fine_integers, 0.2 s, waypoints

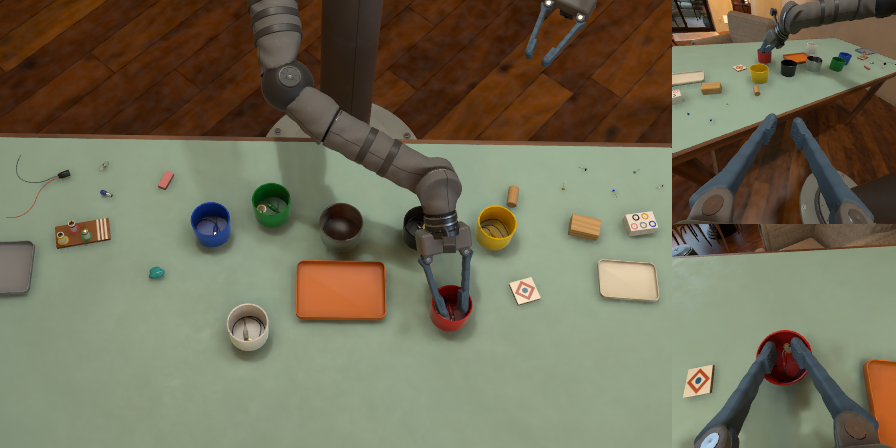R 821 -208 851, 71 -16 -68, -22 -97 0, 23. L 424 228 943, 45 -79 -42, -88 -47 -5, 23. Camera 1294 -753 2422, -41 24 -88, 45 89 3
82120,-20808,85054,27828,-3134,12092,2287,42447,22816,94324,19404,-12005,12865,2313

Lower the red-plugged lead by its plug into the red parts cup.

81770,-20725,85755,27830,-3136,12084,2287,42445,22818,94325,19402,-12007,12865,2313
